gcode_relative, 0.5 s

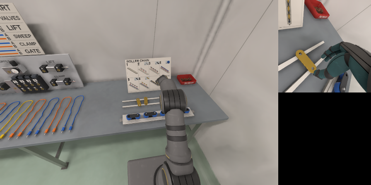R 576 -178 79, 0 1 -100, 24 -97 -1, 37, tips 13 15 105, 18 64 106, 4 64 106. Base. Head -8 43. Camera 22 147 670, 72 -10 -68, -14 -99 0

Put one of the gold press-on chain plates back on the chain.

G91 G1 X7.8 Y-3.7 Z-21.3 A0.0 B-0.3 C-3.8 S36.9
